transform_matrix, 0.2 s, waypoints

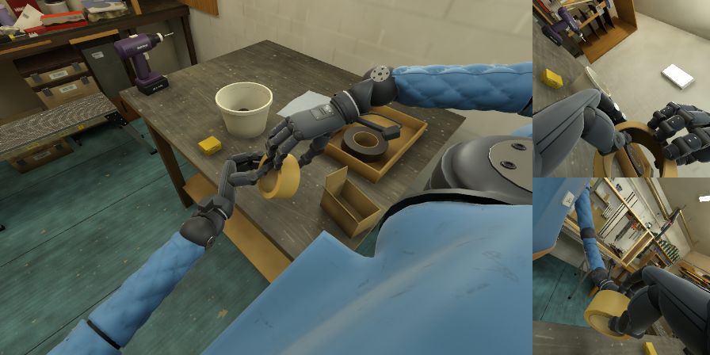R 320 -336 196, 21 36 -91, 37 83 41, 42, tips 17 19 123, 26 77 125, 6 77 124, -15 77 121. L 386 -330 156, -36 -93 10, -93 36 -7, 8, tips 16 -30 123, 24 -54 125, 6 -55 125, -13 -48 121. Camera 96 -57 552, 48 -45 -75, -69 -73 0
right matrix: -0.905 0.371 0.209 0.320 0.424 0.832 0.358 -0.336 -0.041 0.413 -0.910 0.196; gripper: 0.042; thumb: 0.017 0.019 0.123; index: 0.026 0.077 0.125; middle: 0.006 0.077 0.124; ring: -0.015 0.077 0.121
left matrix: -0.033 -0.932 -0.362 0.386 0.118 0.356 -0.927 -0.330 0.992 -0.074 0.098 0.156; gripper: 0.008; thumb: 0.016 -0.030 0.123; index: 0.024 -0.054 0.125; middle: 0.006 -0.055 0.125; ring: -0.013 -0.048 0.121

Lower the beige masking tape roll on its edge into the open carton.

right matrix: -0.905 0.371 0.208 0.320 0.424 0.832 0.358 -0.336 -0.040 0.412 -0.910 0.196; gripper: 0.027; thumb: 0.021 0.054 0.112; index: 0.024 0.055 0.120; middle: 0.006 0.065 0.121; ring: -0.015 0.071 0.120
left matrix: -0.031 -0.932 -0.362 0.386 0.118 0.356 -0.927 -0.330 0.993 -0.071 0.099 0.156; gripper: 0.009; thumb: 0.016 -0.029 0.123; index: 0.024 -0.055 0.125; middle: 0.006 -0.057 0.125; ring: -0.013 -0.049 0.121
